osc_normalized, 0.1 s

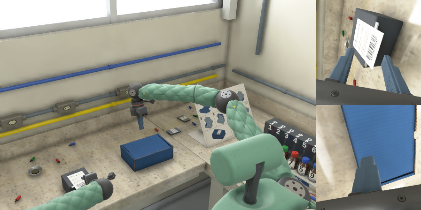R 951 -137 163, -26 0 -97, -97 -1 26, 0. L 736 289 106, 88 1 -47, -47 -1 -88, 46. Base. Camera -460 704 1121, 74 -50 -45, -56 -83 1

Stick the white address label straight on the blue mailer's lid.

[0.003, -0.001, -0.003, 0.000, 0.000, 0.000, 1.00, 0.063, 0.004, -0.038, -0.002, 0.005, -0.016, 0.16, 0.000, 0.000, 0.000]
